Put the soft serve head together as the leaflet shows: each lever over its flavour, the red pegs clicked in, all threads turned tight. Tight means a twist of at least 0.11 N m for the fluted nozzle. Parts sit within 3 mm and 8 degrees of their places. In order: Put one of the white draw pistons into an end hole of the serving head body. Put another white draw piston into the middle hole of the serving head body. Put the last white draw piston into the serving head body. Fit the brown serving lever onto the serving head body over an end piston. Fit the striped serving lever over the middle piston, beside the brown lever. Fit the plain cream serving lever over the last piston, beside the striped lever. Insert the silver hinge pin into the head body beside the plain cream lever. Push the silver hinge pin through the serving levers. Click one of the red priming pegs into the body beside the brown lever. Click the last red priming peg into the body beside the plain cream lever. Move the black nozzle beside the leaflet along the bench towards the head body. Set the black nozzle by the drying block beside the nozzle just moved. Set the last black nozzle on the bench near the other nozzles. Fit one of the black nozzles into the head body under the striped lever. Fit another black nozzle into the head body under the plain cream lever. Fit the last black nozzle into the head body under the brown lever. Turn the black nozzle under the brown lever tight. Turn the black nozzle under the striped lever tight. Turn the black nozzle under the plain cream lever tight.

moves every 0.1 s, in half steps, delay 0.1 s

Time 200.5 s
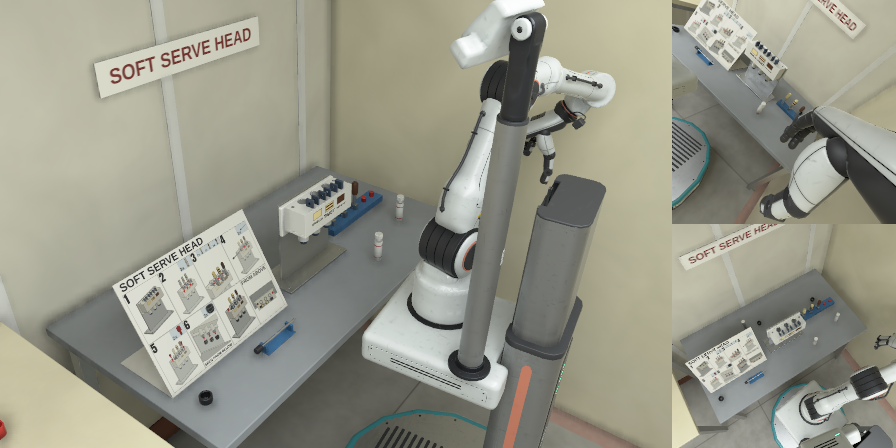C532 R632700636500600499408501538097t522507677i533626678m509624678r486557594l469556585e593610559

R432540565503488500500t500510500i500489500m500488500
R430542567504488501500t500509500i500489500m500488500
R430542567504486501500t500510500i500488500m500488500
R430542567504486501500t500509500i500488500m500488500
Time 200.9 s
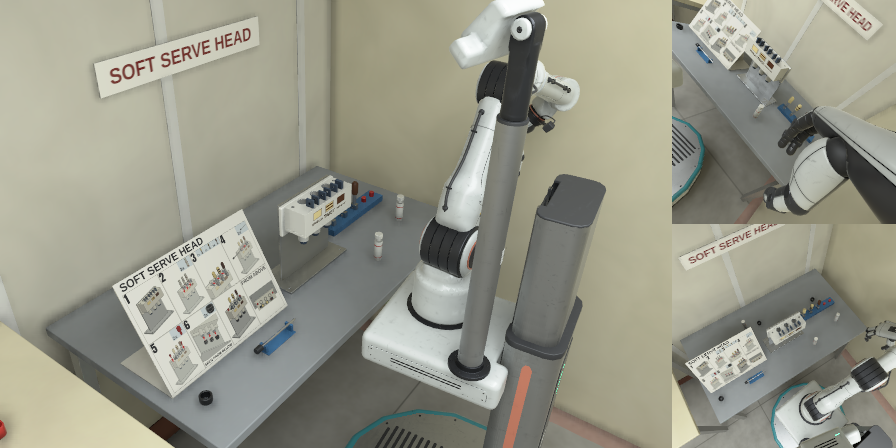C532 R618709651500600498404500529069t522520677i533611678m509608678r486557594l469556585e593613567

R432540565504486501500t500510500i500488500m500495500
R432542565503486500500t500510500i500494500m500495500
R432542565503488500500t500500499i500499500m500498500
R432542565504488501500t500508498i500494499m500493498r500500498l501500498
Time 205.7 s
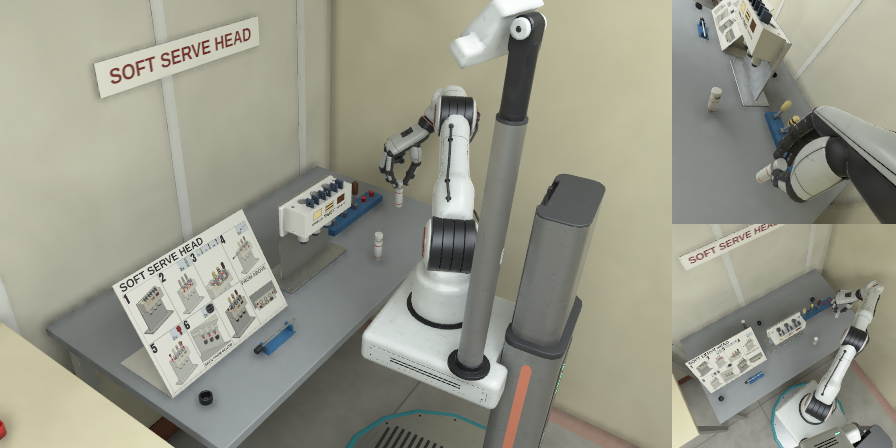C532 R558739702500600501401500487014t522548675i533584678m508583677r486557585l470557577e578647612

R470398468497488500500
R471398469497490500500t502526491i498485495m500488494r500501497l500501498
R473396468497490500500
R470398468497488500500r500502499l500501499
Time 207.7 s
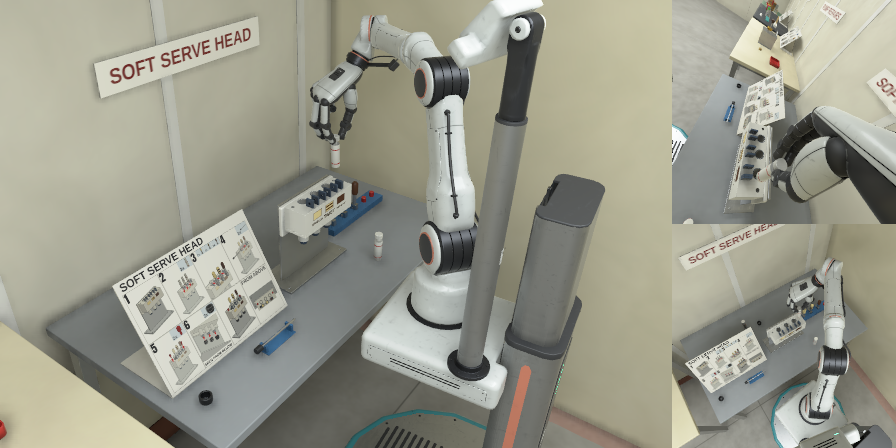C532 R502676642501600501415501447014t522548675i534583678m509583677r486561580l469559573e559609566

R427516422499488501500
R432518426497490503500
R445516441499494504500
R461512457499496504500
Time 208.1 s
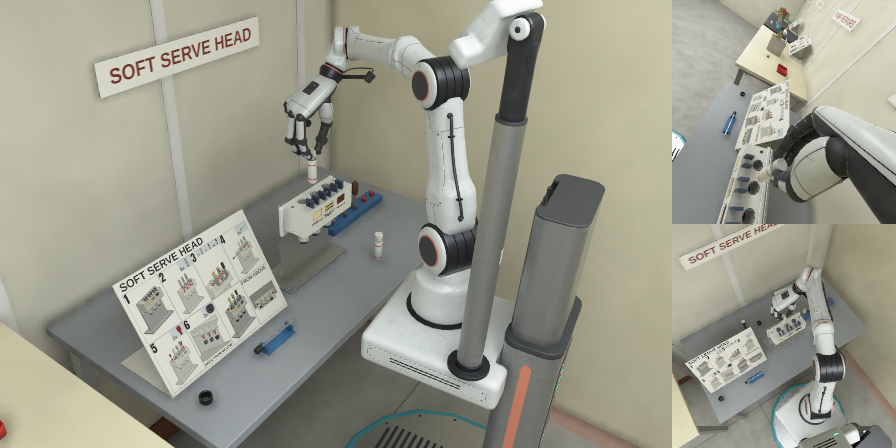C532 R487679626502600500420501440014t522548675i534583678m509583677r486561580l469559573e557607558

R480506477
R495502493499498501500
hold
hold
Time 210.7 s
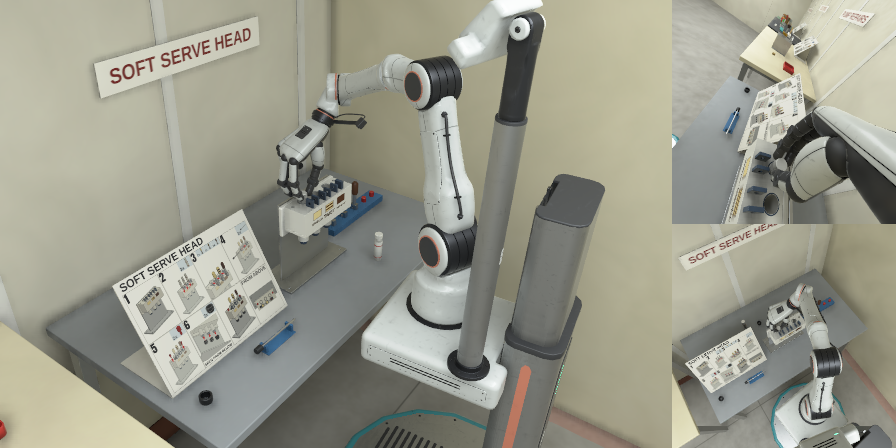C532 R483707621498600497421497438014t522548675i534583678m509583677r486561580l469559573e554609563

hold
Rt502520494i498490496m499491496
Rt500507498i499496499m500497499
Rt500499500i500501500m500501500
Rt500499500i500501500m500501500
Rt500499500i500502500m500502500
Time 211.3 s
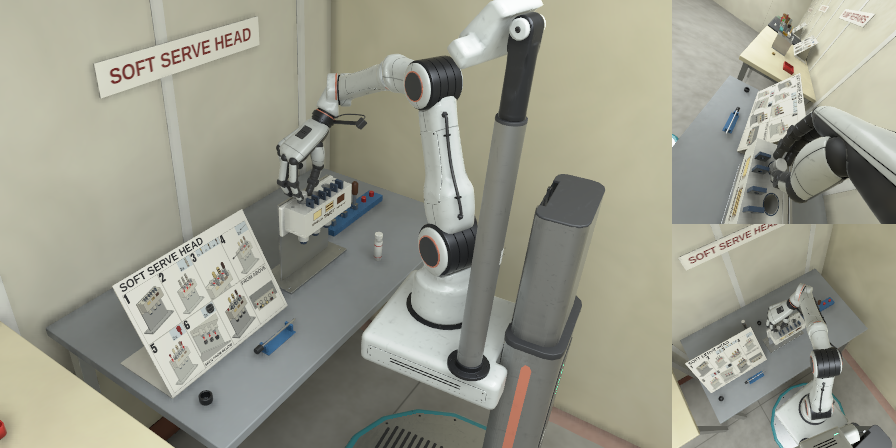C532 R483707621498600498421497438017t522546676i534584678m509584677r486561580l469559573e554609562

Rt500498500i500502500m500502500
Rt500494500i500507500m500507500r500499502l500499502
Rt500491500i500509500m500510500r501496504l500500504
Rt500494500r500498509l501497507
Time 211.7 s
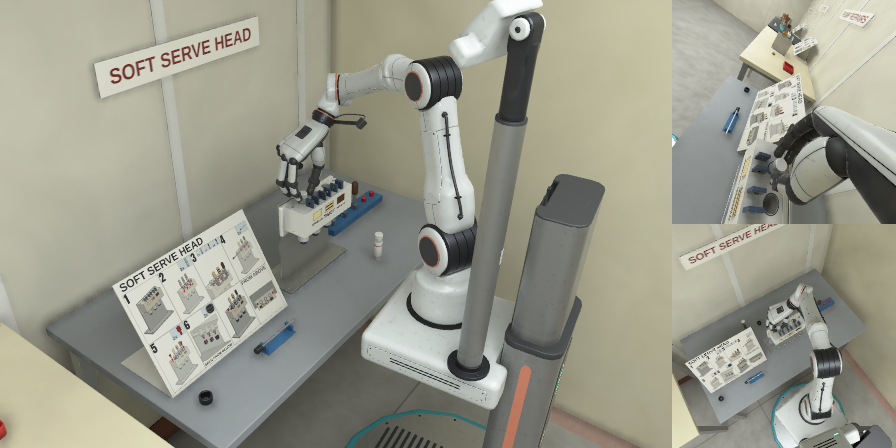C532 R483707621498600498421497438028t522541676i534590678m509590677r486560581l468559574e554609562

Ri500504500r500500506l501499504
Rr500500504l501497505
Rt500500501r500500503l501498504
Rr500500503l501498504
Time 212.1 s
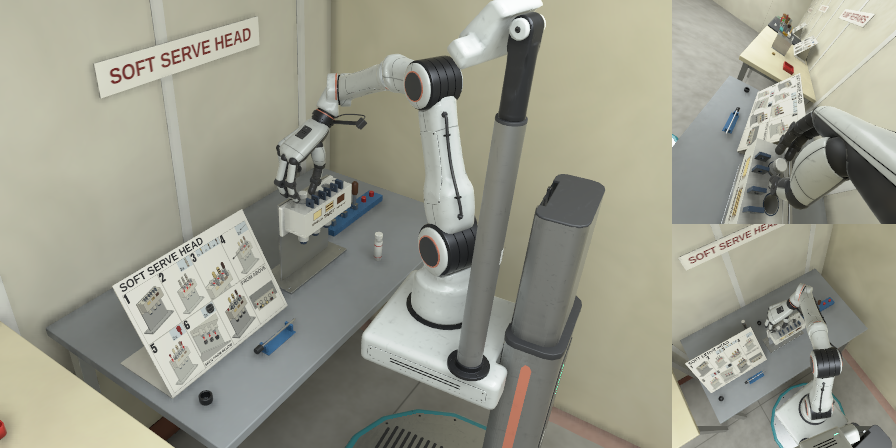C532 R483707621498600498421497438038t522537676i534596678m509596677r486558589l469556581e554609562

Rr500500503l501500503
Rr500500503
R500496500
R494474500
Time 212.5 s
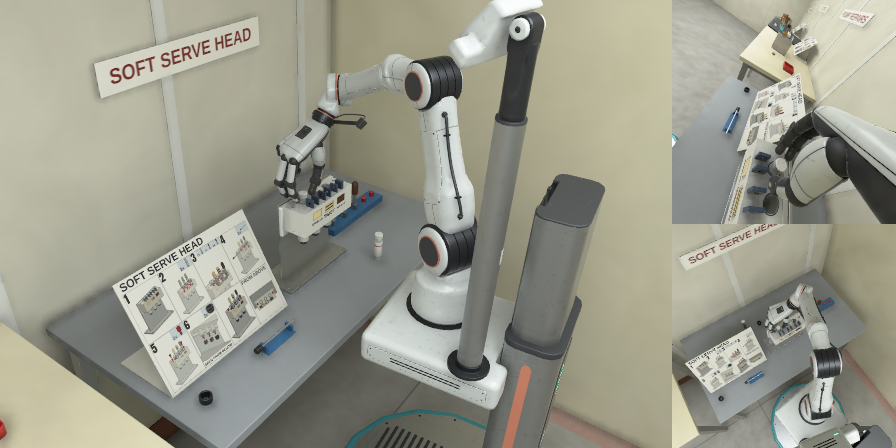C532 R483707621498600498421497438038t521537677i534596678m509596677r486558593l470555585e554609562

R483456501
R451460507500502500500
R417480515501504499500
R399494518501504499500
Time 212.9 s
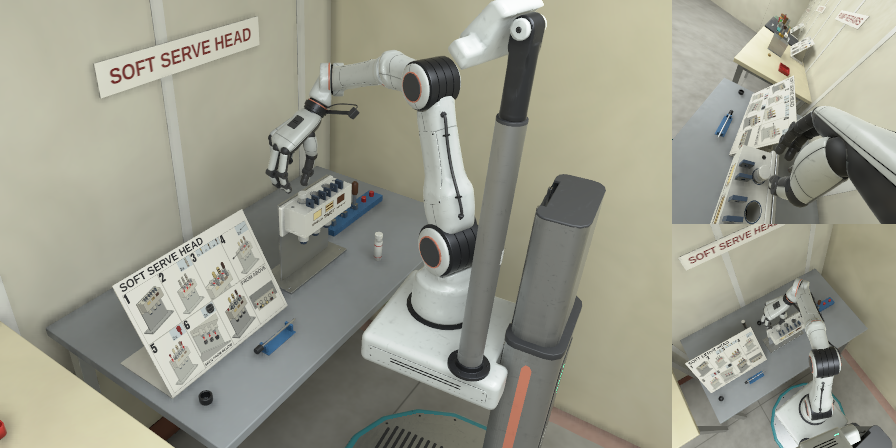C532 R475700622498600498421497439038t522537677i534596678m509596677r486558593l470555585e553609563

R398498516501504501500
R400502516501504501500
R402508517503506503500
R402520517
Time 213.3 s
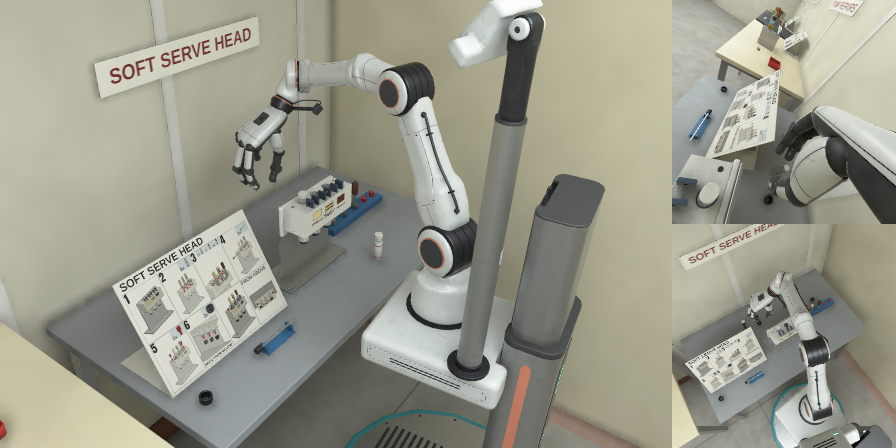C532 R453700626501600498419499442038t522537677i534596678m509596677r486558593l470555585e541615571

R406532516502506504500
R412548515503506503500
R419560514503506503500
R431572511
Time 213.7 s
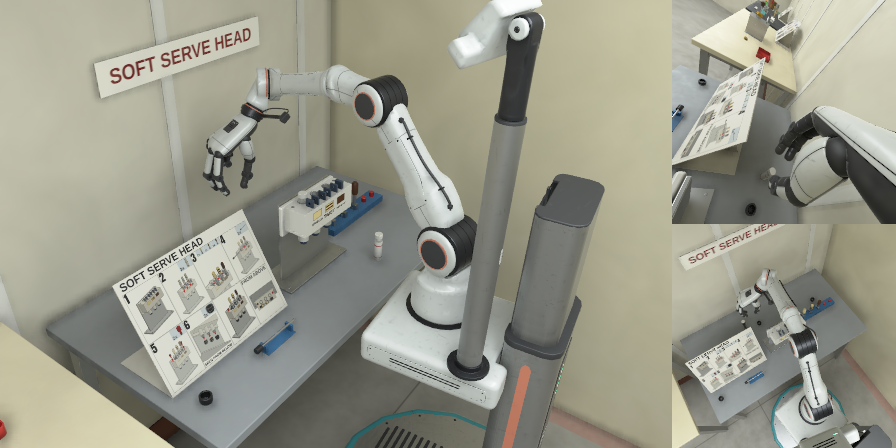C532 R432708629501600499417500445038t522537677i534596678m509596677r486558593l470555585e529625579

R441582509502504504500
R450588509503506503500
R457592507503506503500
R462592507
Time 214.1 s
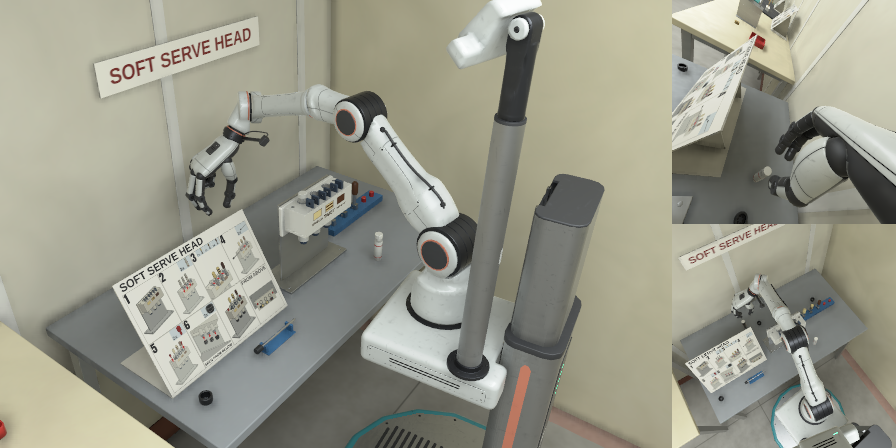C532 R420726631502600499415501448038t522537677i534596678m509596677r486558593l470555585e518637585

R468590506504504504500
R475574504503504503500
R482550503
R492526503502502504500
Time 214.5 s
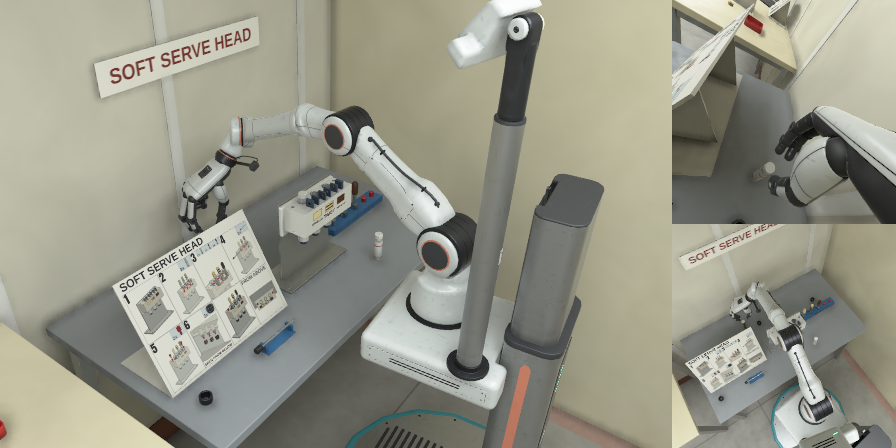C532 R413743632501600499414501450038t522537677i534596678m509596677r486558593l470555585e512647588

hold
R503498500
hold
R501504499t500499500i500501500m500501500
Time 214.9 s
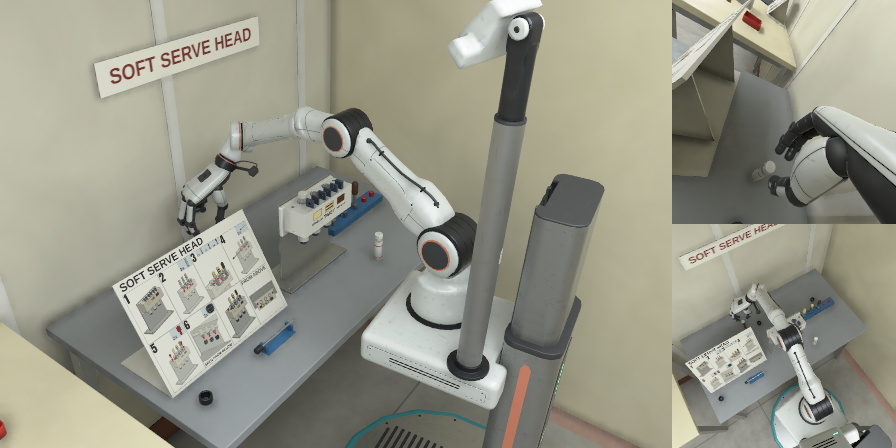C532 R412746633500600500413500450038t522537677i534596678m509596677r486558593l470555585e511649589

R498522493
R496542489
R498550490
R500542494
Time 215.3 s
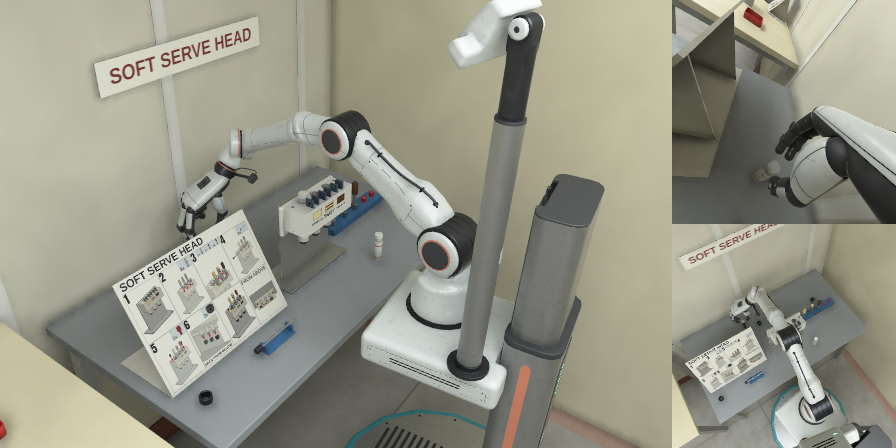C532 R411752631500600500413500450040t521536677i534597678m509597677r486558593l470555585e510650589

R503522497
hold
hold
hold
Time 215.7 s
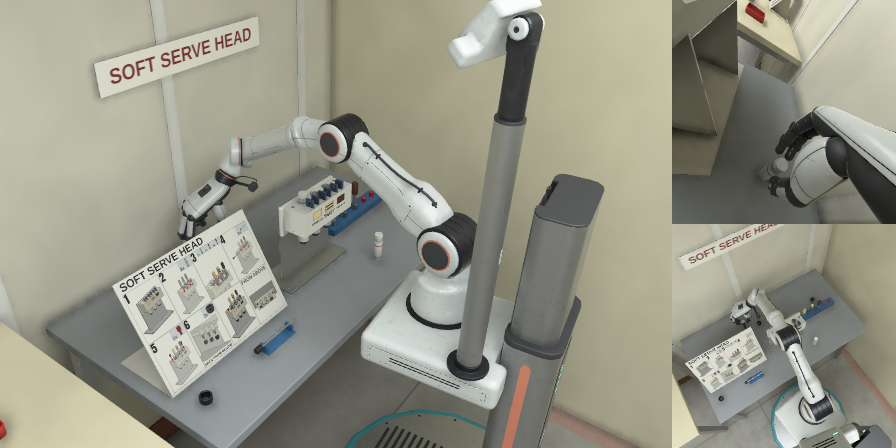C532 R411757631500600500413500450040t521536677i534597678m509597677r486558593l470555585e509653589

Rt500503500i500498500m500498500
Rt500509500i500492500m500492500
Rt500512500i500489500m500489500
Rt500511500i500488500m500489500
Rt500504499i500498500m500499500
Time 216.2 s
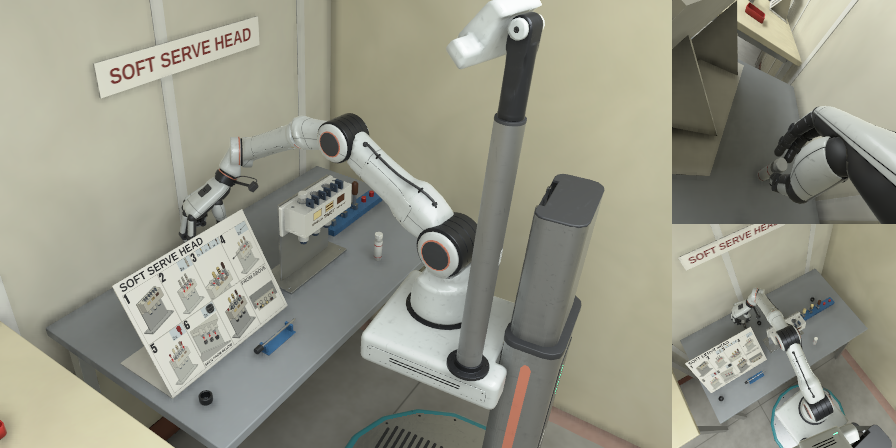C532 R411757631500600500413500450024t521544677i534589678m509589678r486558593l470555585e509652589

Rt501513496i499495498m500496498r500500497l500501497
R501494499t502524491i498491496m500491495r500500496l501500496
R501468499t503527490i497486495m499487494r500500496l501501496
R503438500t503527490i497485495m499486494r500500496l501501496
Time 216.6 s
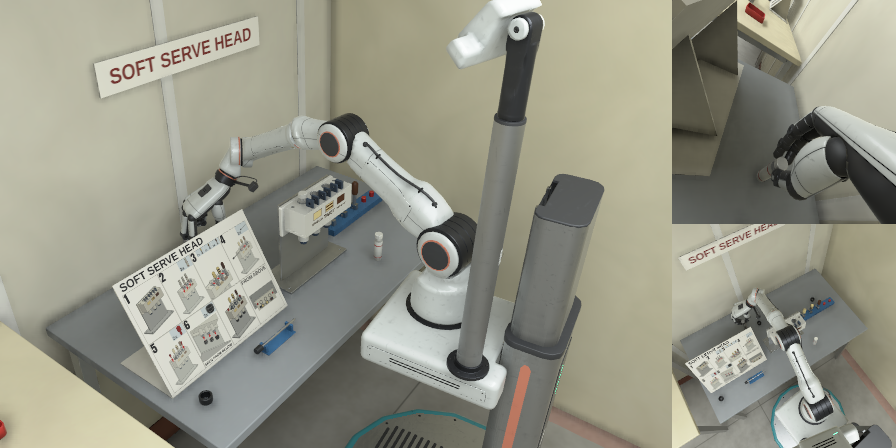C532 R411756631500600500413500450015t521550676i534586678m509587677r486558591l470556582e509652589

R513412501500496500500m499486494r500500496l501501496
R524400500500492500500r500501496l500501497
R530396500500490500500r500501496l500501497
R533394499499490499500
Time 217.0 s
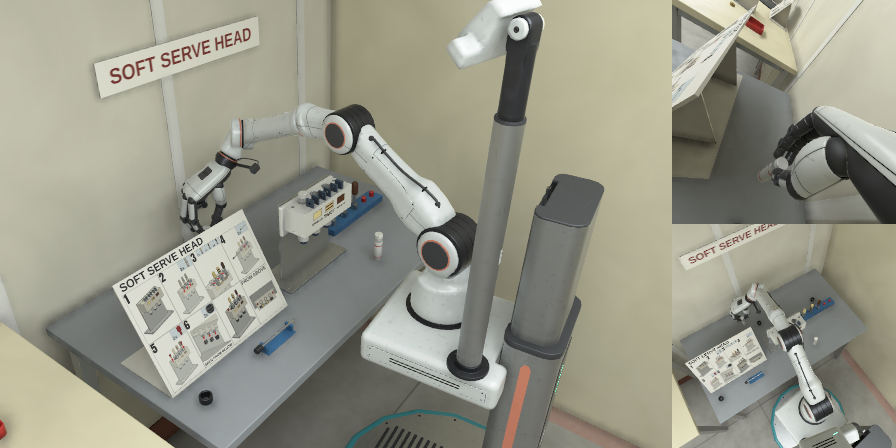C532 R413740631499600500415500448014t521550676i533586678m508586677r486558586l470557577e513645587

R533396499500490497500r499501496l500501497
R533396499500490497500
R535394499499490499500
R540396500497490497500r500502498l500501498
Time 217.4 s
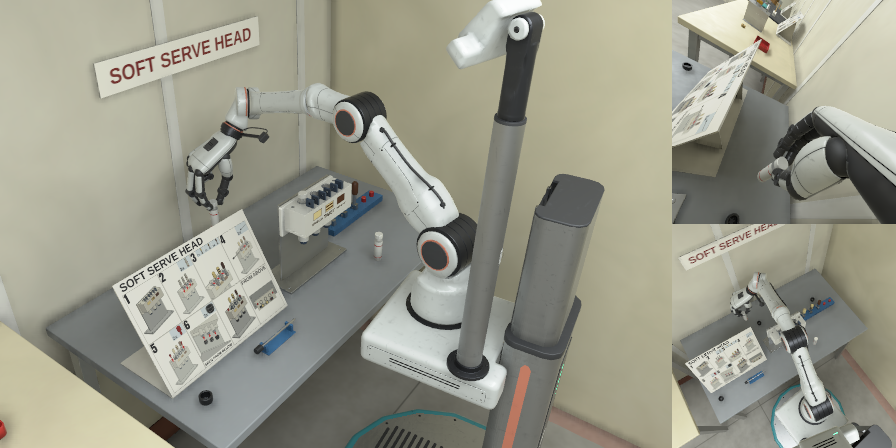C532 R420718631499600501419500442014t521550676i533586678m508586677r486559581l469558574e519636584

R550402501498488496500
R558408501500488497500
R569416500499488499500
R581428499497488497500
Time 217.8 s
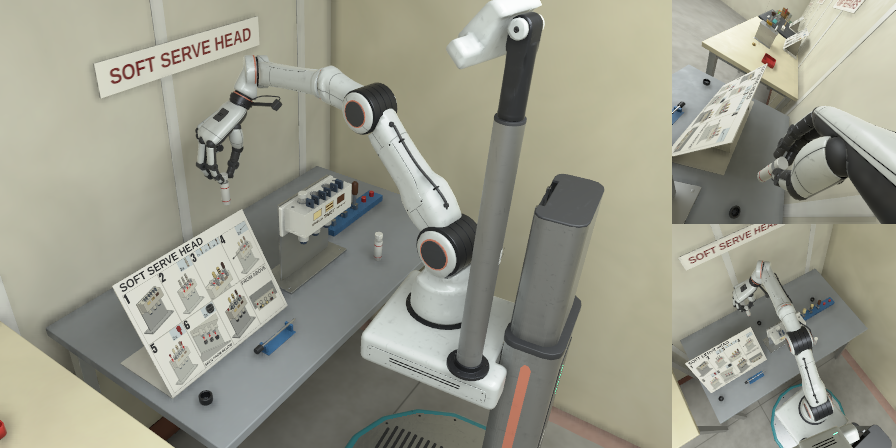C532 R430697631499600501424500435014t521550676i533586678m508586677r486561579l469560572e525630582

R592444499497486497500
R599456500498488496500
R603470501498488496500
R606482501498488496500
